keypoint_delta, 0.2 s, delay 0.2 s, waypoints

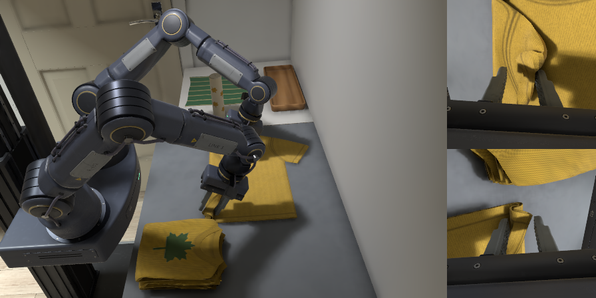R -95 723 697, -47 88 -1, -88 -47 -1, 34. L -38 724 948, -47 88 -1, 88 47 1, 40. Base. Camera 1538, -5 61 79, 100 8 0

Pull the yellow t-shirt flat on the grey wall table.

R466489496565509501555536501 L466493503564508501553538501 B500500500
